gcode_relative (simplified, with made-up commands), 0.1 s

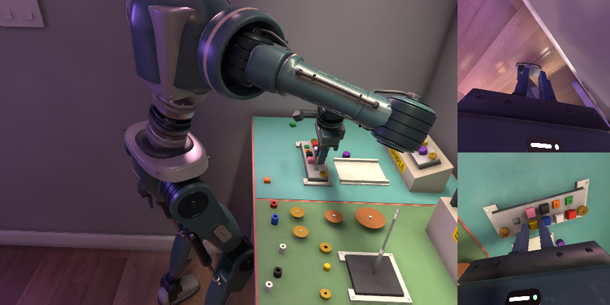R 338 -219 851, 10 13 -99, 57 81 16, 20. L -7 320 404, -2 -1 -100, 100 1 -2, 21. Base. Camera -357 -784 1454, 45 69 -57, 84 -54 1

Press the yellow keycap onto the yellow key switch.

T1 G91 G1 X-0.1 Y0.3 Z1.2 A-2.2 B1.6 C-0.1 S20.3
